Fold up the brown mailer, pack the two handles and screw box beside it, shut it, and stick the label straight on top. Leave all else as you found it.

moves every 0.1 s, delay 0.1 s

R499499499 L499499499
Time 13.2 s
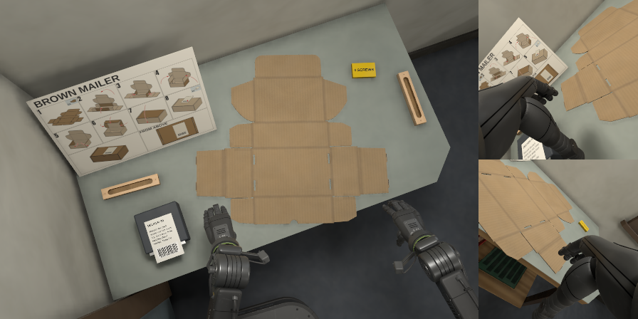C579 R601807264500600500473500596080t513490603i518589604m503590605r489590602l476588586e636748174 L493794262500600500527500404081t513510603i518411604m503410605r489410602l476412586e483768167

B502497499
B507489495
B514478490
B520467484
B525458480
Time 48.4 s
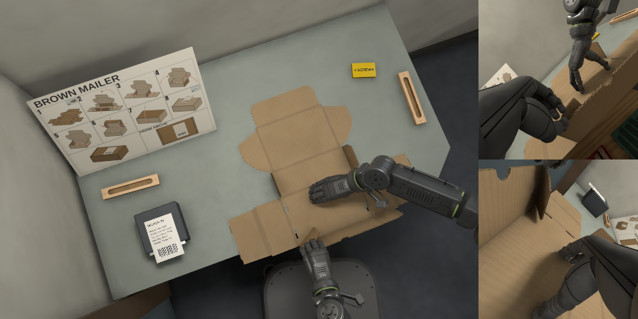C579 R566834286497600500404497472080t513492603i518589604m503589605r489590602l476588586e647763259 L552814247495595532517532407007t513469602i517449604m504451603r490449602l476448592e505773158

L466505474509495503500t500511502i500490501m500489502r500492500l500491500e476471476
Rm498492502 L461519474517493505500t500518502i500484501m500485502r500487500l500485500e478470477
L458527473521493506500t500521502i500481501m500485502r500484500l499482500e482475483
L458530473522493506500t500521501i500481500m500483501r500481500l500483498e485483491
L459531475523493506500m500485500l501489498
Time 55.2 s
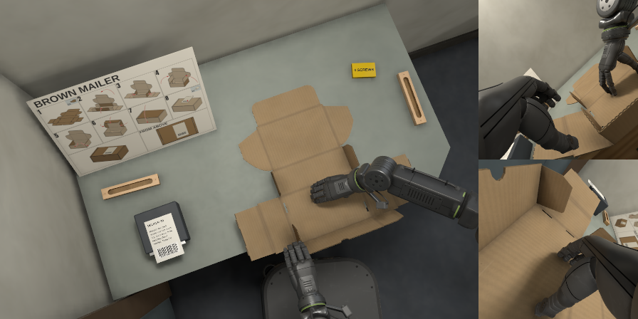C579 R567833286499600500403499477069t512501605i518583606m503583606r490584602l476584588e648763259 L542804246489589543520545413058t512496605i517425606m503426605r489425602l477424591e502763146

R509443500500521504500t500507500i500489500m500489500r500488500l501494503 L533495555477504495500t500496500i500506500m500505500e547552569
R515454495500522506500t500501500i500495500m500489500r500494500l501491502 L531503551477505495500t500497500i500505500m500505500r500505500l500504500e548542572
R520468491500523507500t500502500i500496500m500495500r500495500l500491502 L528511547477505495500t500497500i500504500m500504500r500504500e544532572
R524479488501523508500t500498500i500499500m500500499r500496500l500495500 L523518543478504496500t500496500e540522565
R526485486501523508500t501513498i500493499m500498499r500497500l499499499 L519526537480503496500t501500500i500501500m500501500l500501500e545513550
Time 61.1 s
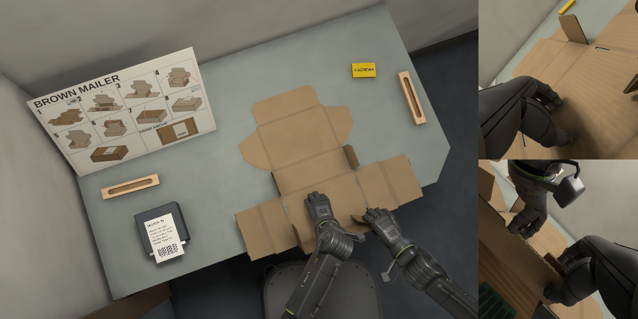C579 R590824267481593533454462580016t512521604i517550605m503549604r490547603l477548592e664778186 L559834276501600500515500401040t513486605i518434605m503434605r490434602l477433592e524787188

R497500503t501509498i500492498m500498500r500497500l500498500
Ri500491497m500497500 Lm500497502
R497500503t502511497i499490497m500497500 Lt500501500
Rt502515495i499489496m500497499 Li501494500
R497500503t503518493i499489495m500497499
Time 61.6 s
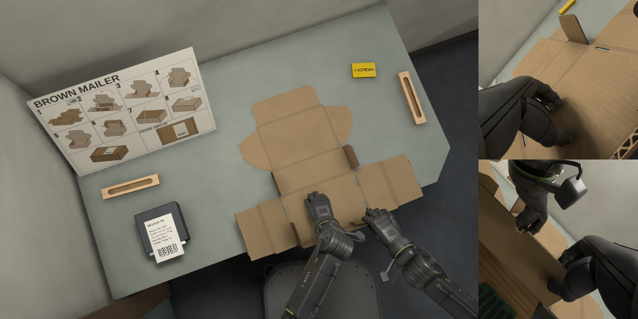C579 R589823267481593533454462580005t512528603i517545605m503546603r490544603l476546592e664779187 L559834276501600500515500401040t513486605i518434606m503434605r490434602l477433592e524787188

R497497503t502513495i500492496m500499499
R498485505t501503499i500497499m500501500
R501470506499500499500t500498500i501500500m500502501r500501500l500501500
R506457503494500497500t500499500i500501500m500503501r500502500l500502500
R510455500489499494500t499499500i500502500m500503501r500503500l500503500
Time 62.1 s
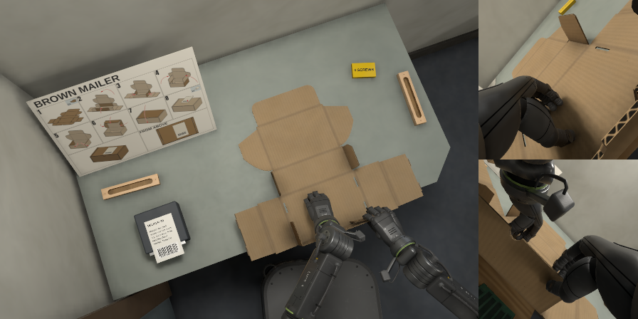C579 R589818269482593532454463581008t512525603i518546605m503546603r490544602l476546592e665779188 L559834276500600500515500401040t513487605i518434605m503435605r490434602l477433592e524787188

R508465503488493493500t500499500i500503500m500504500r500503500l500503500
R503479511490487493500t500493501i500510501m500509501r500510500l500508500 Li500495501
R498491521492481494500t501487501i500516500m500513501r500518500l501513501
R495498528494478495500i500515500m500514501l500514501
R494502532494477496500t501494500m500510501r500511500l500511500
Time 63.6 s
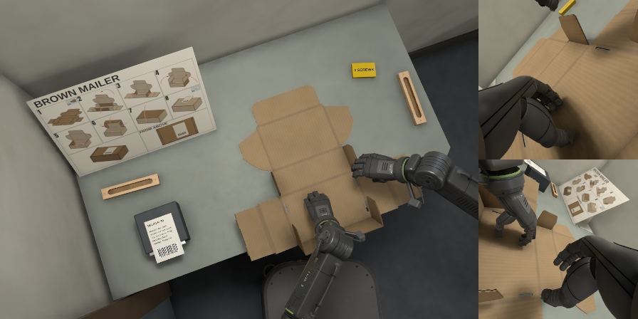C579 R585810297493600497403494524039t513513604i518565605m503565605r489566603l477567592e670763247 L559834276501600500515500401040t512487605i518435605m503435605r490434602l477433592e524787188

R491503533496477497500
R491503532496477496500 Lt500500499
R491503532496476496500
R491504531496476496500e445475536
R492503529496478497500e443471533 Lm501494502
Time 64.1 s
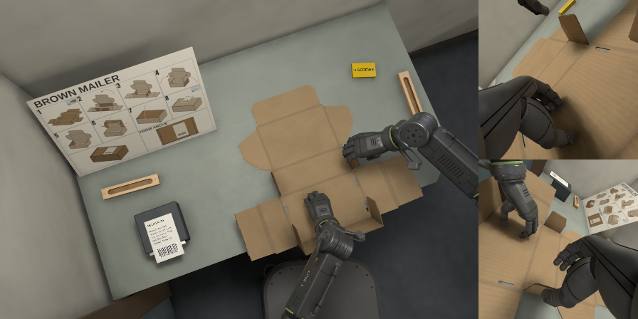C579 R582811310500599489400499491039t513513604i518565605m503565605r489566603l477567592e653758262 L559834276500600500515500401040t513487604i518435605m503435605r490434602l477433592e524787188

R495502520498485498500e459477522 Lt500500501
hold
R500500504 Li499494501
Lm500493503
hold
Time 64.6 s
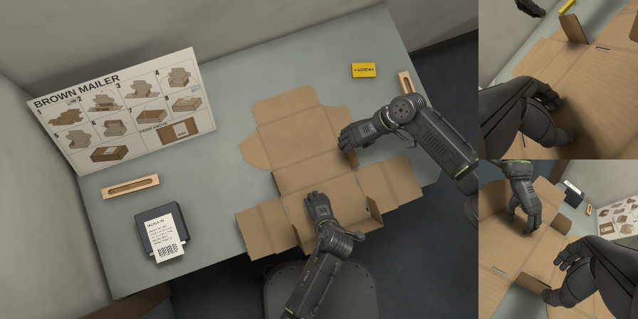C579 R581811316504599487403501474039t513513604i518565605m503565605r489566603l477567592e637750270 L559834276501600500515499401039t512486604i518435605m503435605r490434602l477433592e524787188

Rm500499500r500499500l500499500
R500512501500499500500t500505500i500495500m500495500r500494500l500494500
R501529501500498500500m500494500e479501501
R502537501500497500500t500510500i500490500m500495500r500494500l500494500e468500501
R501535501t500503500i500496500m500495500r500494500l500495500e463499501 Lm501493502
R501524501t500503500i500496500m500495500r500495500l500495500e470498501
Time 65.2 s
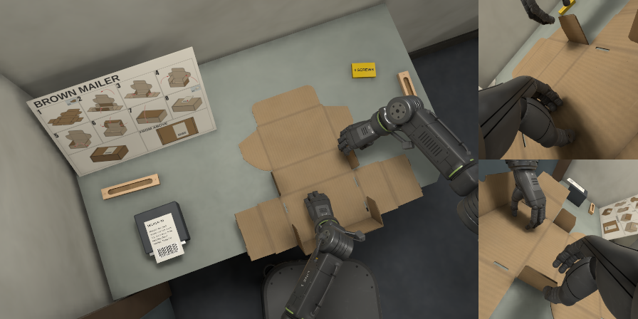C579 R581818316504599487404501472028t513519604i518559605m503560605r489560603l477561592e632750270 L559834276501600500515500401039t512486605i518435605m503435605r490434602l477433592e524787188

Rt500503500i500498500e482498501 Lm501492503
R500505501
Ri500498500m500499500r500497500l500498500
Rt500507498i500496499m500497499r500494500l500494500
Rt500504500i500496500m500495500r500494500
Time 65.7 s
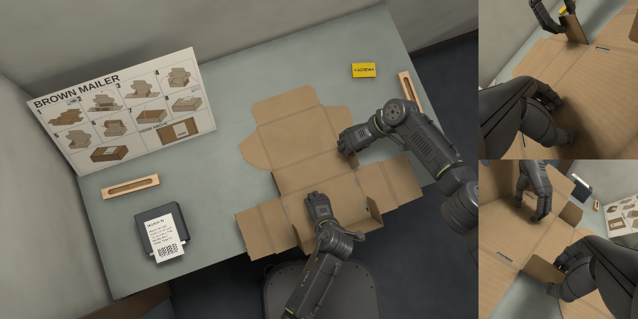C579 R581824316505599487404501471018t513524604i517555605m503555605r489555603l476556592e624749270 L559834276501600500515500401039t512486605i518435605m503435605r490434602l477433592e524787188

Ri500496500m500495500r500494499l501495500
Rt500501501m500496500r500494499l501495500 Lt501501500
Rt500503500i500496500m500495500r500494500l500495500 Lm501491503
Rt500504500i500496500m500495500r500495500l500495500
Rt500504500i500496500m500495500
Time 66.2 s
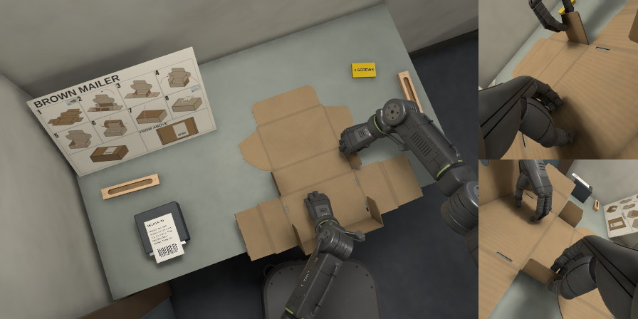C579 R581824316505599487404501471007t513528604i517549605m503548605r489545602l477547592e624749270 L559834276501600500515500401039t513486604i518435605m503435605r490434602l477433592e524787188

Rt500499500i500496500m500495500r500500499l500498500 Lt501502500
Ri500496500m500497500
Rt500504499i500499500m500500499r500499500l500497500
Rt501511497i500498499m500499499r500499500 Lt500501500
Rt501516495i500496497m500498498
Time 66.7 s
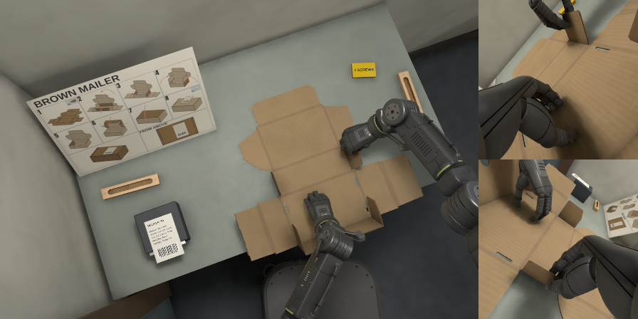C579 R581824316505599487404501471003t513528605i518544605m503543606r489544602l477543592e624749270 L559834276501600500515500401040t513487604i518435605m503435605r490434602l477433592e524787188

R499499500501501500500m501496498r501497499 Lm501490502
R499497497502503500500m501495498r501496498
R500494492504503501500
R502492488506502502500
R505491483508501503500i499497499m500495497
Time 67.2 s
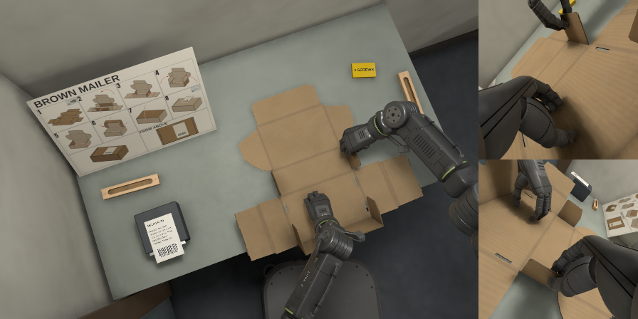C579 R581824315505599490404502473000t513531604i518543604m504544606r489545602l477541592e631752269 L559834276501600500515500401040t513487604i518435605m503435605r490434602l477433592e524787188

R507491479509501504500
R509492475510501505500 Li499494501m501491503
R510494472511500505500t504513496 Lt499500501
R510497470512501505500
R510501468512501505500t507513496
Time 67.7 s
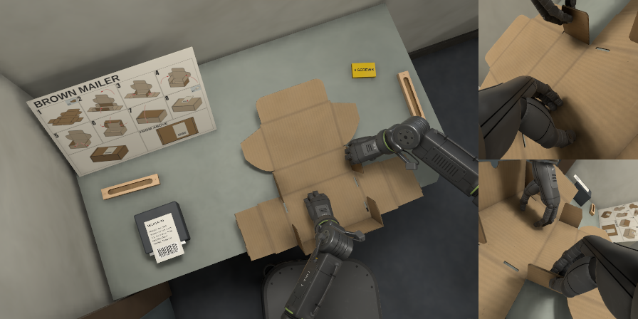C579 R584820308499600503403500474000t509531604i517542604m503544605r489545602l477541592e653756263 L559834276501600500515500401040t513488605i518435605m504434605r490434602l477433592e524787188

R509506469512502505500 Lt499500500
R508509471511502504500t508513495
R508512474510502504500 Li499494500
R507515477508501504500t508514495i500499500l503498499 Lm500491502
R507516482506501503500l505498499 Lt499500499m500492502
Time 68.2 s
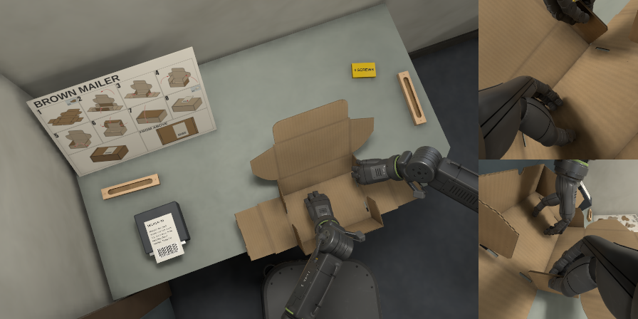C579 R586820297492597522403498476000t511531604i517542604m503544605r489545602l474543592e668758253 L559834276501600500515500401040t513487605i518434606m504434605r490434602l477433592e524787188

R506516487504501502500m500496499l508497499
R505515492506500501500t502514495i500497498r500498499l505498499
R504514496510498502500l506498499
R503509501515496503500i500498499l502497499 Li499496500m500494502
R502508502518495504500l501497499 Lt501500500
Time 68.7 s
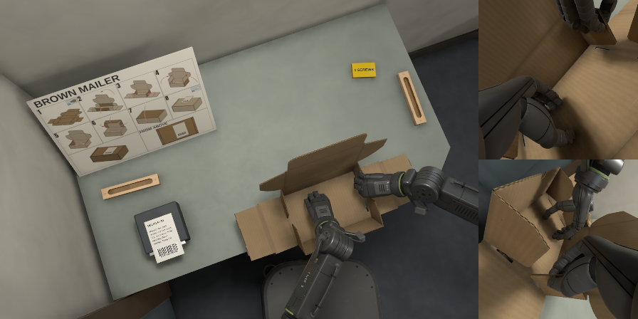C579 R588824292488593534403497474000t512531604i517542603m503543605r489545602l474545593e673760247 L559834276501600500515500401041t512487604i517433605m503433605r490434602l477433592e524787188

R501508503520496504500 Li500497500
R501507502520498505500t503512496i500497499m501496498r501498499l501496499
R501506501520499506500 Lt501496500i500501500m500499501
R501506500520500507500 Lt501491499i500504500m500502500
R501507499516500506500 Lt501490499i500505500
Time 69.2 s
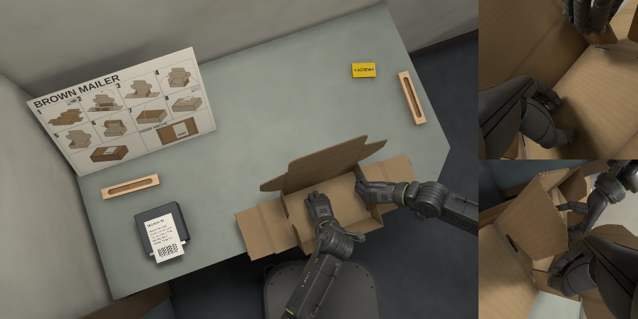C579 R588825292480580557405498468000t512532604i517543604m504544605r489545602l472544593e677762241 L559834276500600500515500401041t512487604i517433605m503433605r490434602l477433592e524787188

R501510498 Lm500502500
R501513498503500501500 Lt501496500m500502500
R500515500498501499500 Lt500501500
R500517502495501498500 Lt500503501i500502501m500501501
R499519505492501497500 Lt500504501
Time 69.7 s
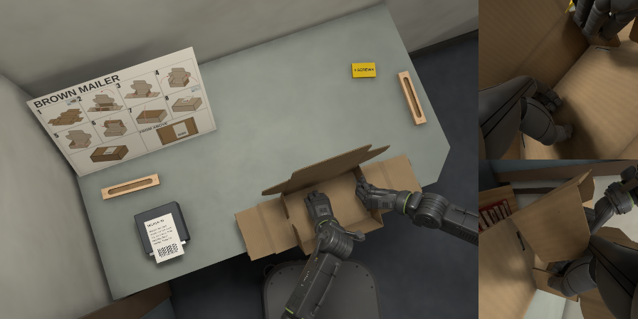C579 R589827291475570567405498468000t512532604i517543604m504543605r490545602l472544592e678764237 L559834276501600500515500401031t513479603i517435605m503435604r490434602l477433592e524787188

R496517505492500497500 Lt500505501i500501501m500500501
R490514504491500497500t504513496r500499500l500497499
R484512502493500498500 Lt500505500
R480510502494501498500
R482511501t503510496i500494498l503498500
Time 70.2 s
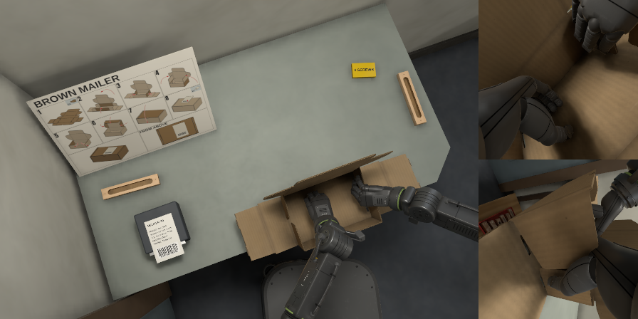C579 R586831292479578559405498468000t513533604i517544605m504543605r490544602l474543592e674764241 L559834276501600500515500401033t513481604i517435605m503435605r490434602l477433592e524787188

R488515501i499491497m500496498r500499500 Lt500503500
R494515501
hold
Rt499511496i500494497m500499499
hold
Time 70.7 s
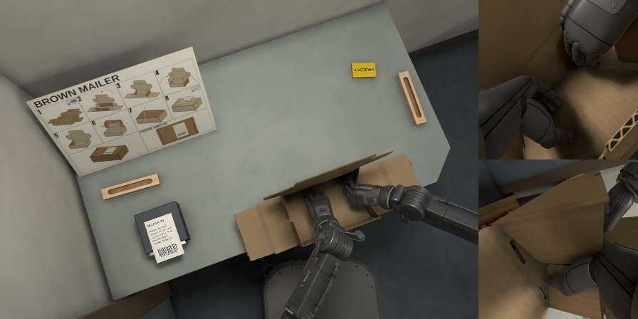C579 R581833292480580556405498469000t515533604i516545605m504541604r490543602l477541592e669767242 L559834276501600500515500401037t513485604i517435605m503435605r490434602l477433592e524787188

R501510500 Lt500501501
hold
L499506498e497501503
L499490498e488501508
L498471499498500501500e486500509
L496453504502499501500t500501500i500501500e489500508
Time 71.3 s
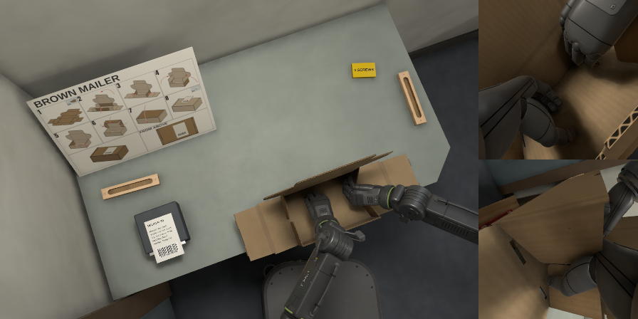C579 R582834292480580556405498469000t514533603i516546604m503542604r490543602l477541592e669767242 L559833276501600499515499401038t513486605i517435606m503435605r490434602l477433592e521787189

L495444509507499501500
L493445514511498502500
L491449518513498502500
L490461521510499502500
L490473523
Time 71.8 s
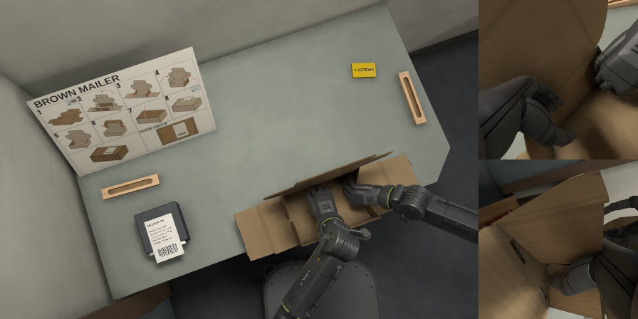C579 R582834292480580556405498469000t514533603i516546604m503542604r490543602l477541592e669767242 L557813280499600509517509402039t513486605i517435606m503435605r490434602l477433592e520787191

L490482525m500499500
L491487524m500498500
L494492518
L496496505501500500500t500503500i500497500m500495500r500497501l500497500
L497496479503499501500t500505500i500495500m500491500r500494501l500495500
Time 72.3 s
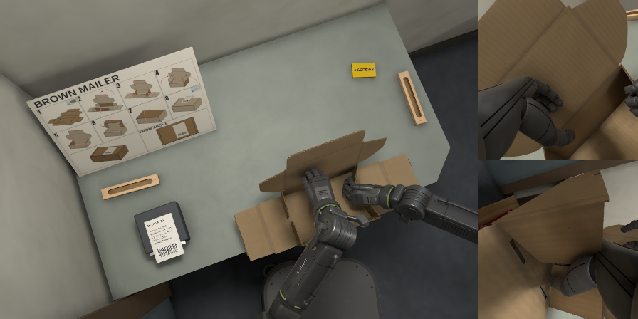C579 R582833292480580556405498469000t513534603i516546605m503542604r490543602l477541592e669767242 L553804289498599513517514402038t513486605i517435606m503436605r490435602l477433592e520787199

L496496455506498501500t500502500i500498500m500493500r500496500l500498500
L493496439508498501500t500506500i500494500m500490500r500494500l500495499e492492427
L488498433510497502500t500510500i500490500m500490500r500491500l500492498e482483420
L483502432511497502500m500493500e474474419
L479504433512496503500m500498500e467464421
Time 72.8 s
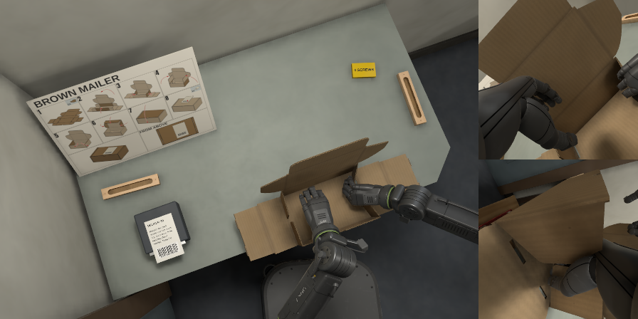C579 R582834292480580556405497469000t513534603i516546605m503543604r490543602l477541592e669767242 L551803273496598522519522404057t513494605i518426606m503423605r490426603l476424591e517785180

L475508435512496503500e467455425
L472512438514496504500e469449432
L468520444517495505500e472448442
L464527448520495506500e475453457
L461533452521495506500e477462473
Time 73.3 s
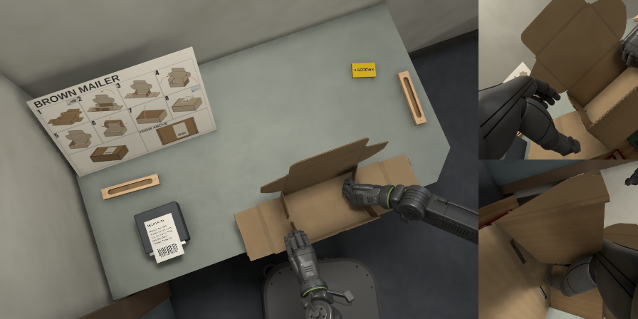C579 R582834292480580556405498469000t513533603i516546604m503543604r490543602l477541592e669767242 L540806247489591540523541412066t513500605i518422606m503421605r490421602l476421590e504767150

L460536455522496507500e480475487
L462539459521496506500e486490499
L465542465520496506500e498503504
L474550477514497504500e509516510
L482554489e515523515
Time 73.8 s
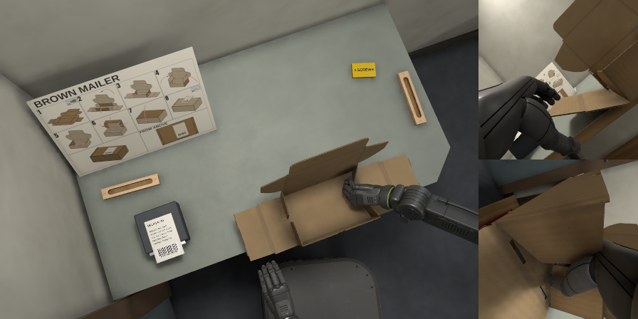C579 R582834292480580556405498469000t513533603i516546604m503543604r490543602l477541592e669767242 L524820230478574563524567430066t513500605i518421606m503421605r490421602l476421590e496758144

L491541497
L496523500
hold
hold
hold
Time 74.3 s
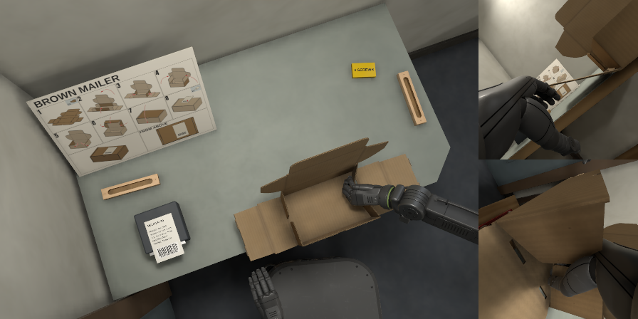C579 R582834292480580556405498469000t513533603i516546604m503543604r490543602l477541592e669767242 L519834227475569568524572435066t513500605i518421606m503421605r490421602l476421590e500764149

L499500503
L496500512499501500500
L492500523500502500500
L488501531500503500500
L488499533500503500500
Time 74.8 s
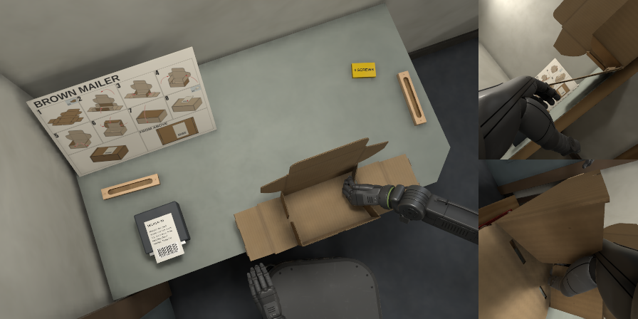C579 R582834292480580556405498469000t513533603i516546604m503543604r490543602l477541592e669767242 L518834231476569568523572435066t513500605i518421606m503421605r490421602l476421590e499765150

L493493525500505500500
L499485515500507500500
L504476508500510500500
L507470506499511500500
L511467506499513500500
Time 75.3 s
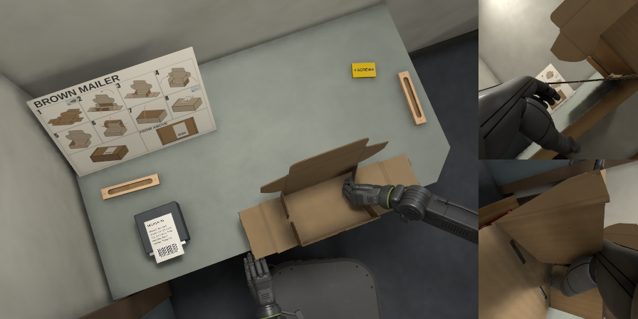C579 R582834292480580556405498469000t513533603i516546604m503543604r490543602l477541592e669767242 L516829239483569570517572433066t513500605i518421606m503421605r490421602l476421590e493764153

L514466507498514500500t500498500i500501500m500502500r500502500l501501500
L516467510496516499500t500496500m500501500
L518469513493517499500t500489501i500504501m500503500r500504500l500503501
L520472517491519500500t501478498i500511500m500506499e476482508
L521475518490520500500t502469495i500516499m500510499
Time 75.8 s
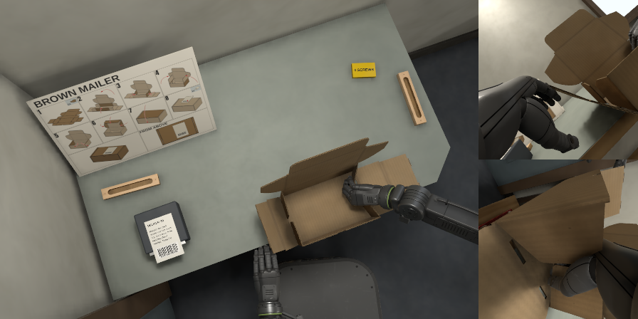C579 R582834292480580556405498469000t513533603i516546604m503543604r490543602l477541592e669767242 L523815243499575566500566425050t513488605i517427606m504425605r490425602l477423591e481754154

L518481517490518501500t501477495i500514498m500509499
L514486515491515501500t499518501i500491499m500497500
L511491513492512501500i500484500m500494501
L510492514493512501500i500483499
L515491519492514502500i501490499
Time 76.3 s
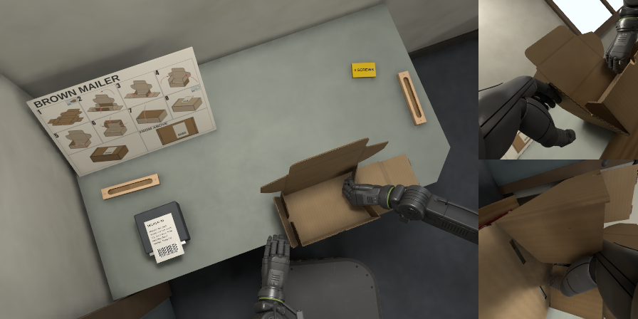C579 R582834292480580556405498469000t513533603i516546604m503543604r490543602l477541592e669767242 L529809248511582556484557419052t513491605i517426605m503427605r490426602l477424591e475751158

L521489524490518502500
L525493527490520503500i501498500
L523498526490521504500i501500500
L517502521492519504500i500501500
L511504517494516503500i500501500
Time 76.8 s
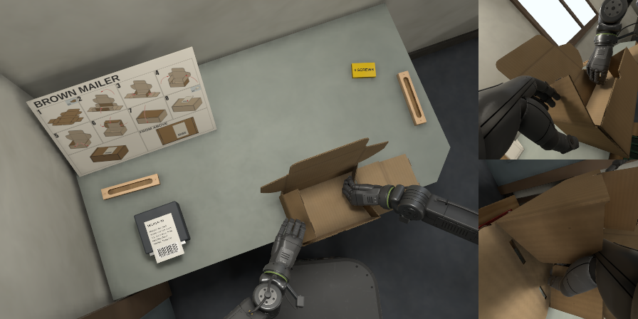C579 R581834292480580556405498469000t513533603i516546604m503543604r490543602l477541592e669767242 L538807257520589541461546420059t513496604i518422605m504426605r490426602l477424591e466751175

L508505514495514502500i500501500
L507506513495513502500
L507508514495516503500i500500501
L505510515495520504500
L503512516496523504500
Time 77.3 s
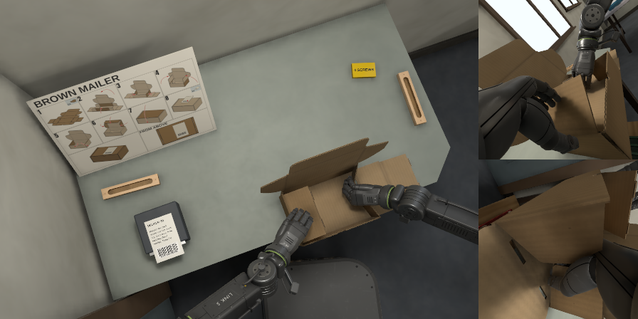C579 R582834292480580556405498469000t513533603i516546604m503543604r490543602l477541592e669767242 L541809263524592530443539427057t513496604i517426605m504426605r490426602l477424591e462748192

L501513516497524503500
L500514515498523502500i501499500
L499514514498521502500t500497500i500500499m500502500r500502500l500502500
L499515513498518503500i500503500
L499515511498515504500t500496500i500504500m500504500r500504500l500503500
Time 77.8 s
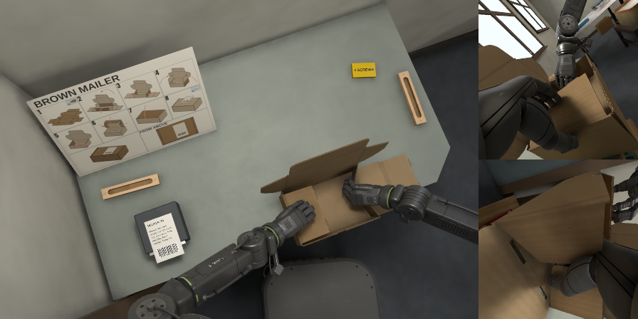C579 R581834292480580556405498469000t513533603i516546604m503542604r490543602l477541592e669767242 L542815268529594519421534449056t513494604i518425605m504427605r490427602l477426591e460741213

L499514508498511504500t500496500i500502500m500501500
L499512505498507504500t501487499i500506500m500504500
L499511502498504504500t501480497i499510499m499506499r500504500l500504500
L499510501498503503500t501477496i499511499m499507499
L500511501498503503500t500486499i500505500m500505500
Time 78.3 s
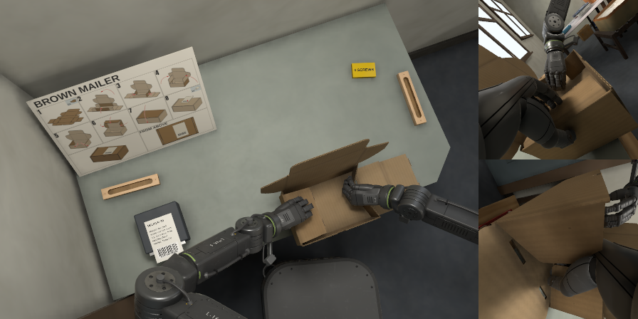C579 R581834292480580556405498469000t513533603i516546604m503542604r490543602l477541592e669767242 L540820270526596513414529459039t514484604i517434605m503432604r490432602l477431591e463735227

L501511502498503503500t499493499i500501500m500501500
L502512502498503503500t499495500
L501512502499503503500
L500511501499503503500t500488498i500508499m500507500r500506500l500506500
L499509501499503503500r500507500
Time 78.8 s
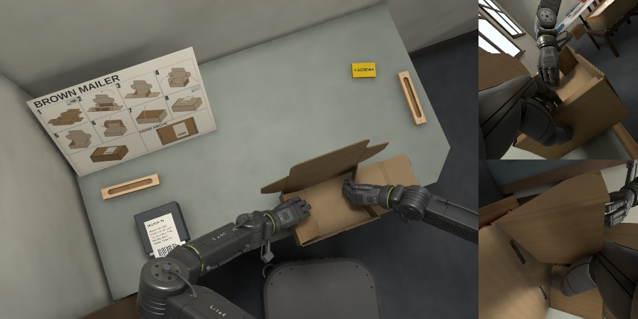C579 R581834292480580556405498469000t513533604i516546604m503542604r490543602l477541592e669767242 L540823270523597510411525462037t513483604i517434605m503433604r490433602l477432591e464735230

L498508500498503503500t501488498m500506500l500506500
L499507500498503503500t501487497i500507499m500505499r500503499l500504500
L499505500499503502500t501487497i500507499m500505499r500503499l500503500
L499504500499502502500t500487497i500507499m500505499r500503499l500503500
L499504499499502501500t500487497i500508499m500505500
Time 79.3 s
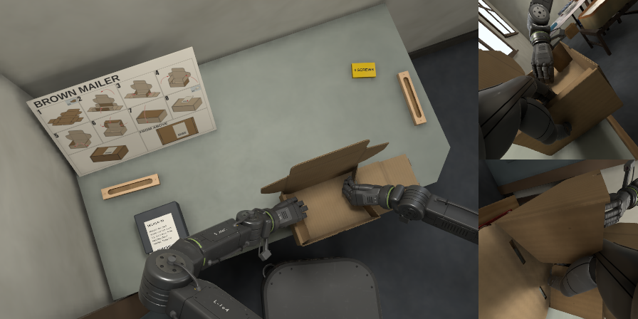C579 R581834292480580556405498469000t513533604i516546604m503542604r490543602l477541592e669767242 L538825270519598507409521465022t513475603i518442604m503441604r490440602l477440591e466733234

L499503499499502501500t500487496i500508498m500505499l500502500
L499503499t500486496i500509498m500506499l500503500
L499502499t500486496i499510498m500506499r500501500
L499502499t500486495i499511497m500507498
Lt500485495i499512497m501508498r500502500l501503500
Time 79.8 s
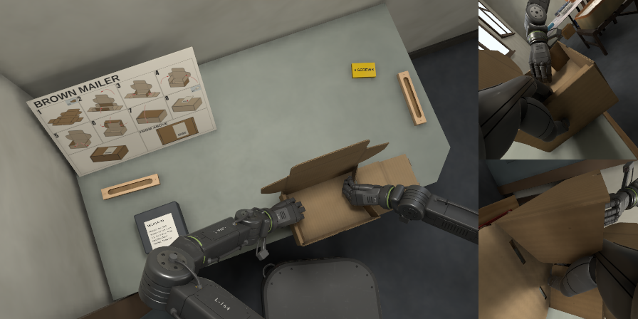C579 R581834292480580556405498469000t513533604i516546604m503542604r490543602l477541592e669767242 L537826270518598506408519467013t514470602i517444605m503444604r490442601l476444592e466732236

Lt500484494i500513496m501508497l501502500
Lt500484494i500514496m501508498r500502500
Lt500483493i500514495m500509497r500502500l500502500
Lt501482492i499515495r500502500
Lt501480491i499515494m500510496r500503500l500502500
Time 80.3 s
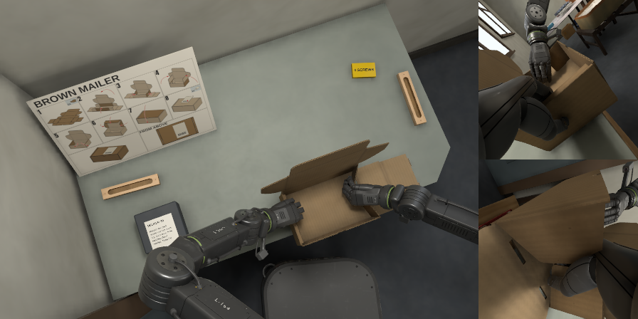C579 R581834292480580556405497469000t513533604i516546604m503542604r490543602l477541592e669767242 L537826270518598506408519467009t513468602i518447604m504446604r489446602l476446592e466732235

hold
Lt501478490i500516494r500503499l500503499
Lt501477489i500517494m500510496r500504499
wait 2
L503514496499499504500t501479491i499513495m501509497l501502500
Rt500508498i501495499 L504524493498500507500t500484493i499511496m501508497r500502499
R501507499t500503499i500498500m500499500 L504528492t502485494i499509497m500505499l501501500
R500504499501499500500t500499500i500501500m500501500r500501500l500501500 L503527493498500504500t503487496i499508498m500504499r501502500
R500501500i500502500m500502500r500502500l500502500 L502521496t503489496i499507498r501501500
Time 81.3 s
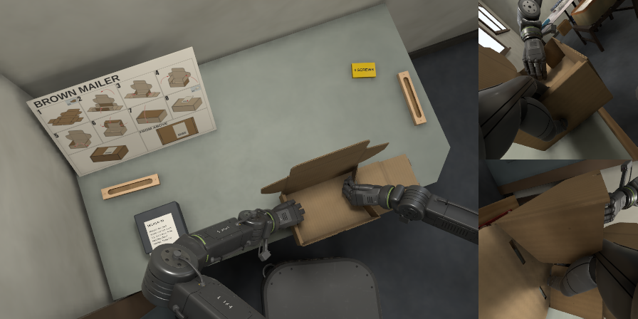C579 R581833292480580556405498469000t514532604i516546605m503542604r490543602l477541592e669767242 L537829269513599505407514467011t511469602i518446605m504446605r489445602l477446592e468733237

R501498500500499500500t500499500i500503500m500503500r500503500l500503500 L501517497t503489497l500501500
R505492499494500498500t500498500i500504500m500503500r500503500l500503500 Lt502490497i500507498m500504499
R509487498487500495500t499494500i500506500m500507500r500507500l500507500 Lt502490497i500506498
R512484498480500493500t499487500i501512500m500512500r500514500l499516500 Lt502490497i500505499
R513483498477500492500t499486500i501513501m500515501l500519500
